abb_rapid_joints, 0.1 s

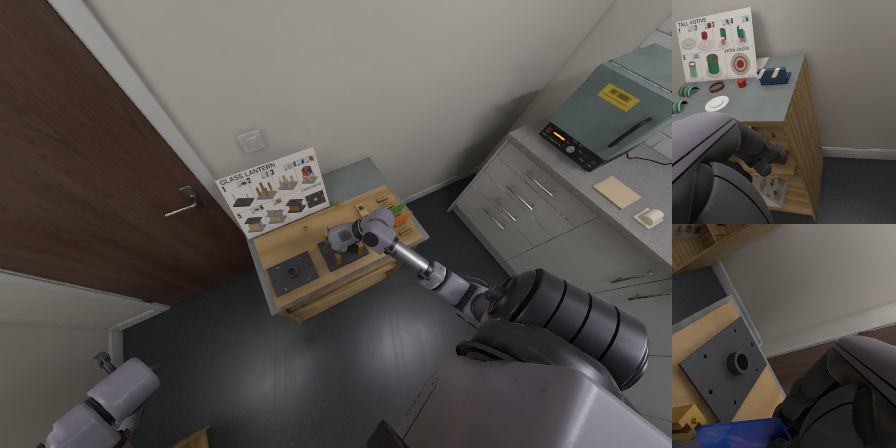R joints -12 21 115 48 -62 -78, 433 -282 1062, 47 -11 -88, 29 96 4, 0, tips 14 40 124, 21 52 125, 5 52 125, -12 43 56, -28 40 51. L joints 11 19 113 161 112 -82, 479 360 1159, 34 0 -94, 19 -98 7, 96, tips 15 12 123, 26 -105 124, 5 -106 125, -16 -106 122, -40 -102 103. Torso joints 728. Base. Camera 204 -47 1822, 32 -34 -88, -73 -69 0
T_ROB_R: MoveAbsJ [-11.9,21.5,115.0,48.4,-61.8,-77.9], vmax, fine, tool0;
T_ROB_R: g_MoveTo 0.0;
T_ROB_R: Set_thumb [14.5,39.9,123.5];
T_ROB_R: Set_index [20.9,52.4,125.2];
T_ROB_R: Set_middle [5.0,52.0,124.9];
T_ROB_R: Set_ring [-11.8,43.2,56.0];
T_ROB_R: Set_little [-27.7,39.9,51.1];
T_ROB_L: MoveAbsJ [10.9,18.8,113.3,161.2,112.0,-82.4], vmax, fine, tool0;
T_ROB_L: g_MoveTo 96.0;
T_ROB_L: Set_thumb [15.0,12.0,123.1];
T_ROB_L: Set_index [25.9,-105.4,124.4];
T_ROB_L: Set_middle [5.0,-106.2,125.3];
T_ROB_L: Set_ring [-16.1,-106.4,121.7];
T_ROB_L: Set_little [-39.7,-102.0,103.2];
Set_torso [727.6];
Set_base [0.0,0.0,0.0];

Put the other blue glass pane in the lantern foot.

T_ROB_R: MoveAbsJ [-11.9,21.3,114.6,48.4,-61.6,-78.2], vmax, fine, tool0;
T_ROB_R: Set_thumb [17.5,61.3,114.7];
T_ROB_R: Set_index [19.8,40.6,120.0];
T_ROB_R: Set_middle [5.0,41.4,119.2];
T_ROB_R: Set_ring [-11.6,42.5,55.8];
T_ROB_R: Set_little [-27.5,39.9,51.0];
Set_base [0.1,0.0,0.0];
